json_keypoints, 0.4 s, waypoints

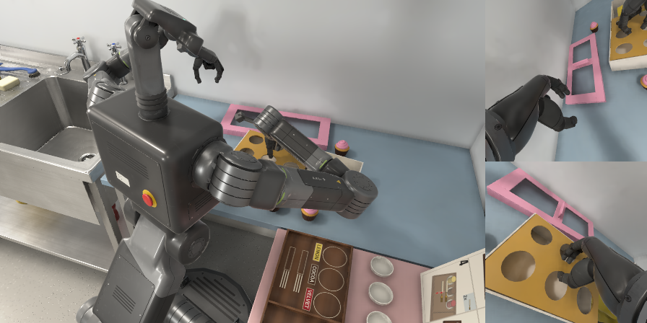R 398 -66 81, 0 0 -100, 97 24 0, 23, tips 15 28 125, 24 67 125, 6 67 125, -10 42 57, -22 41 52. L 461 289 205, 0 0 -100, -77 64 0, 50, tips 15 -15 125, 24 -79 126, 7 -80 125, -9 -40 66, -21 -39 60. Base. Camera -394 -568 857, 58 47 -66, 63 -77 1
{"right": {"points": [398.5, -65.8, 200.7, 377.2, -70.8, 80.7, 419.3, -60.5, 80.7], "thumb": [15.2, 28.3, 124.6], "index": [23.9, 66.6, 125.5], "middle": [6.2, 66.7, 125.1], "ring": [-10.4, 42.3, 57.2], "little": [-21.7, 41.3, 51.8]}, "left": {"points": [461.0, 289.7, 324.7, 434.6, 311.9, 204.6, 488.3, 267.1, 204.8], "thumb": [14.8, -14.5, 124.5], "index": [23.8, -79.4, 125.7], "middle": [6.5, -79.6, 125.4], "ring": [-9.5, -40.2, 66.0], "little": [-20.9, -38.7, 59.9]}, "base": [0.0, 0.0, 0.000]}

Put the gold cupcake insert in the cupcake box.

{"right": {"points": [398.9, -63.8, 171.8, 384.4, -67.2, 51.8, 412.5, -60.4, 51.7], "thumb": [16.0, 35.3, 123.2], "index": [23.4, 62.2, 124.3], "middle": [6.6, 63.7, 123.9], "ring": [-10.6, 42.6, 57.2], "little": [-21.1, 40.4, 52.3]}, "left": {"points": [461.4, 289.5, 324.9, 434.5, 311.3, 204.8, 488.1, 266.7, 204.9], "thumb": [15.0, -14.8, 124.5], "index": [23.8, -79.5, 125.7], "middle": [6.5, -79.6, 125.3], "ring": [-9.6, -40.5, 65.4], "little": [-20.6, -38.6, 59.9]}, "base": [-0.1, 0.0, -0.001]}
